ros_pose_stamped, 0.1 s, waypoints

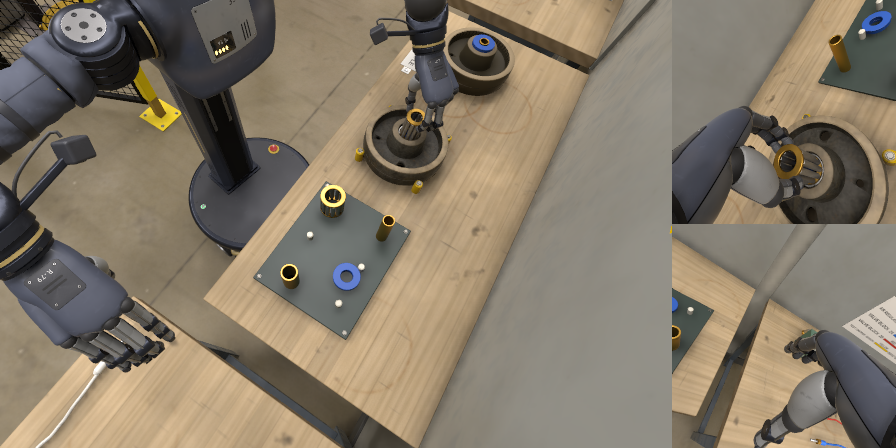R 463 -440 1112, 0 0 -100, 100 0 0, 96, tips 15 -12 123, 21 106 124, 4 106 125, -13 107 122, -28 104 102. L 494 176 977, -5 2 -100, -94 34 5, 36, tips 16 -20 124, 24 -72 126, 6 -71 126, -10 -43 56, -22 -42 50. Camera 689 -343 1581, -23 32 -92, 74 67 5
right_pose: {position: {x: 0.4625, y: -0.4397, z: 1.1116}, orientation: {x: -0.707, y: -0.707, z: 0.000, w: 0.000}}
right_gripper: {position: 0.0960}
right_thumb: {thumb_x: 0.0149, thumb_y: -0.0120, thumb_z: 0.1231}
right_index: {index_x: 0.0211, index_y: 0.1056, index_z: 0.1242}
right_middle: {middle_x: 0.0040, middle_y: 0.1063, middle_z: 0.1253}
right_ring: {ring_x: -0.0125, ring_y: 0.1067, ring_z: 0.1216}
right_little: {little_x: -0.0281, little_y: 0.1044, little_z: 0.1022}
left_pose: {position: {x: 0.4945, y: 0.1759, z: 0.9772}, orientation: {x: 0.573, y: -0.819, z: -0.022, w: 0.015}}
left_gripper: {position: 0.0360}
left_thumb: {thumb_x: 0.0164, thumb_y: -0.0203, thumb_z: 0.1243}
left_index: {index_x: 0.0242, index_y: -0.0717, index_z: 0.1256}
left_middle: {middle_x: 0.0058, middle_y: -0.0709, middle_z: 0.1256}
left_ring: {ring_x: -0.0104, ring_y: -0.0432, ring_z: 0.0558}
left_little: {little_x: -0.0221, little_y: -0.0418, little_z: 0.0504}

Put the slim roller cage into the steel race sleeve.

right_pose: {position: {x: 0.4625, y: -0.4392, z: 1.1113}, orientation: {x: -0.707, y: -0.707, z: 0.000, w: 0.000}}
left_pose: {position: {x: 0.4908, y: 0.1762, z: 0.9744}, orientation: {x: 0.573, y: -0.820, z: -0.001, w: 0.006}}
left_gripper: {position: 0.0222}
left_thumb: {thumb_x: 0.0181, thumb_y: -0.0425, thumb_z: 0.1191}
left_index: {index_x: 0.0228, index_y: -0.0607, index_z: 0.1232}
left_middle: {middle_x: 0.0062, middle_y: -0.0609, middle_z: 0.1222}
left_ring: {ring_x: -0.0105, ring_y: -0.0435, ring_z: 0.0558}
left_little: {little_x: -0.0216, little_y: -0.0418, little_z: 0.0503}
